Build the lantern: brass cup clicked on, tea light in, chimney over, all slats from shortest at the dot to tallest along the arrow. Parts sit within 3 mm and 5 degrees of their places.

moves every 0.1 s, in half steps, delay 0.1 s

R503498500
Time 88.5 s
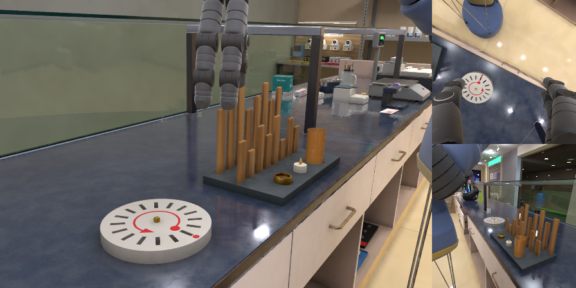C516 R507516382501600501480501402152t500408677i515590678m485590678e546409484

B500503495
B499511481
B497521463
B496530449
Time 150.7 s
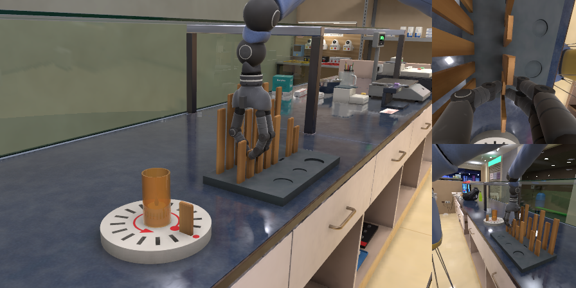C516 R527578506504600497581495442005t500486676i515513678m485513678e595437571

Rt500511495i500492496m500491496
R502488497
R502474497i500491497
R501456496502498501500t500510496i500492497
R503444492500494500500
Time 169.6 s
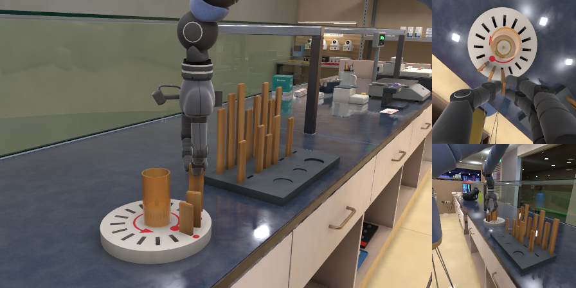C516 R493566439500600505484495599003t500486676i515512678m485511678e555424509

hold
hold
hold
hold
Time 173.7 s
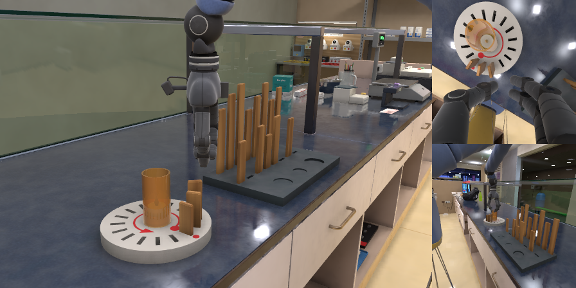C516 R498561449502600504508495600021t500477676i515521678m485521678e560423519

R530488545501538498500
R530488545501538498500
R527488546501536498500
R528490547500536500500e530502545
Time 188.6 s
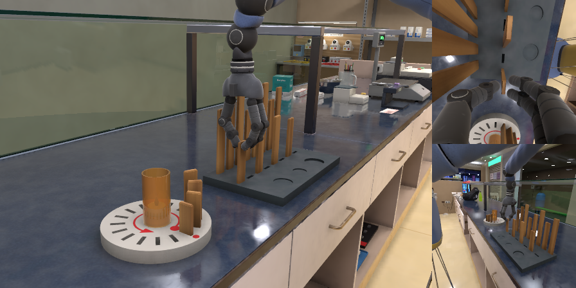C516 R520568496504600497581495442015t500480677i515518678m485517678e589439568

Rt500506499i500495500m500495500
Rt500505500i500494500
Rt500504500i500495500m500495500
Rt500499500i500495500m500498500
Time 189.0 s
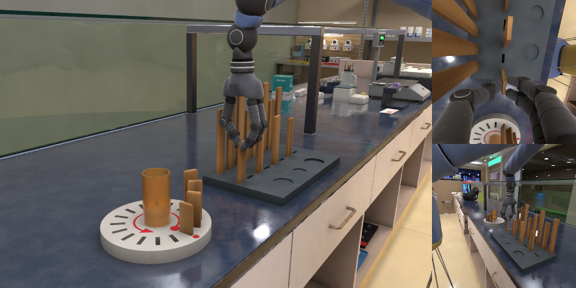C516 R521568496504600497581495442006t500485677i515514678m485514678e589439569

Rt500502499i500498499m500498499
Rt500507497i500495498m500495498
Rt500512495i500494497m500493497
R501496498t500512495i500493497m500492497
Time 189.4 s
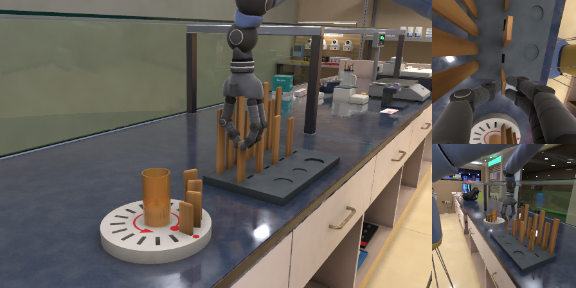C516 R521568496504600497581495442004t500485676i515512678m485512678e589439569

R502488497t500512495i500492496
R501478496m500491497
R501464496
R499454494t500511496i500492497e513474495
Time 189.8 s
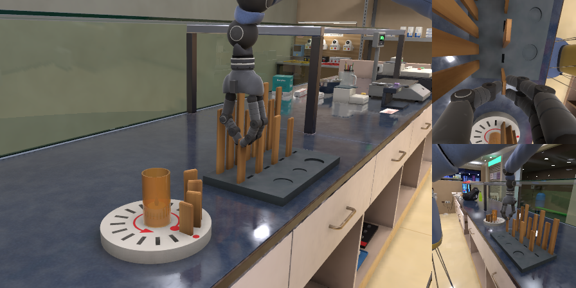C516 R521565496504600497581495442003t500487676i515512678m485512678e590438568

R490460483e499476484
R476472468e478488475
R459484450e458496463
R450490436e444500451
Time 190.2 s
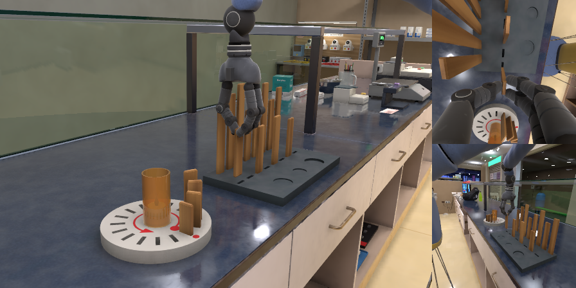C516 R515558490504600497581495442003t500487676i515512678m485512678e586433562

R443492424e437502444
R438492420e436504438
R438494420e438506435
R438494420e439508433
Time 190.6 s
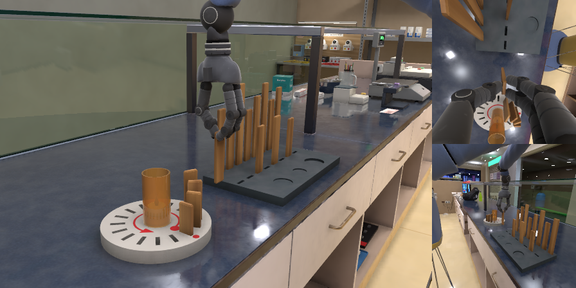C516 R503557475505600497581494442003t500487676i515512678m485512678e575433551

R440492422e444508434
R444494427e448510435
R451498437e457512443
R459502447e464512453
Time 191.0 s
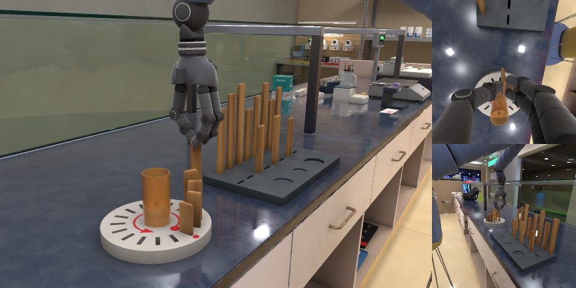C516 R490556459505600497581494442003t500487676i515512678m485512678e562433535

R471510461
R483518476
R494518488
R501514496
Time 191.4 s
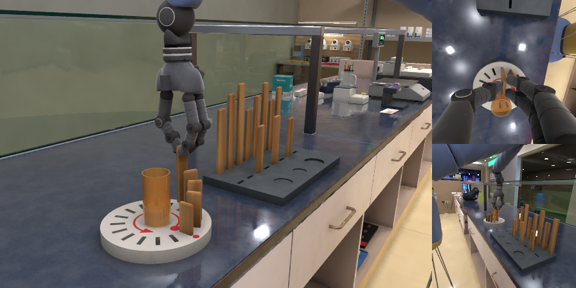C516 R484559452505600497581495442003t500487676i515512678m485512678e556436527

hold
R501500498
hold
hold
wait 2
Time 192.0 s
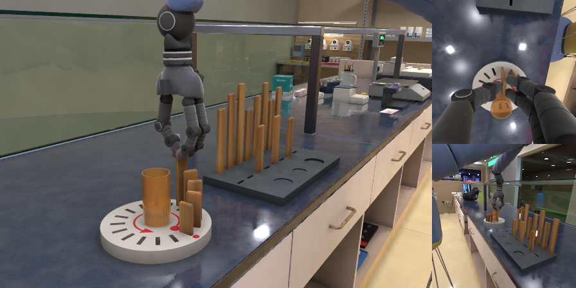C516 R484561452504600497581495442003t500487676i515512678m485512678e555438527

hold
R502500497
R501504496500498500500
R499508494
R501508496
R501508498
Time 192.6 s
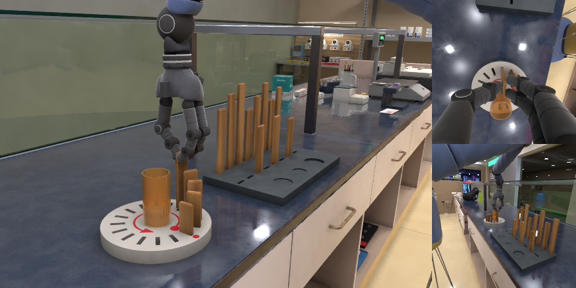C516 R484562451504600497582495443003t500487676i515512678m485512678e554438527

R501506498
R500506497
R501508498499500502500
R502508501497500500500
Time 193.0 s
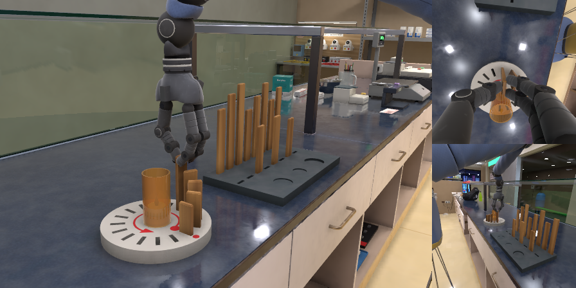C516 R484564451504600497582495443003t500487676i515512678m485512678e554440527

R500508503497500500500
R500508503497500500500
R502508501497500500500
R503508500497500500500
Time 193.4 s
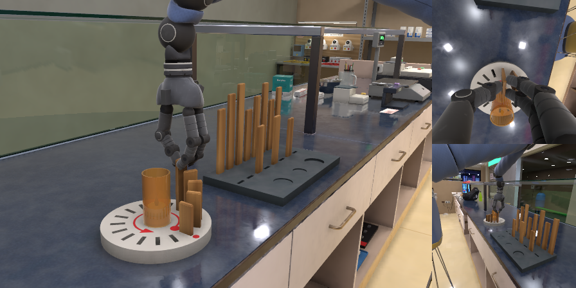C516 R484567453504600494582494443003t500487676i515512678m485512678e554442530

R501506498
R500502497
hold
hold
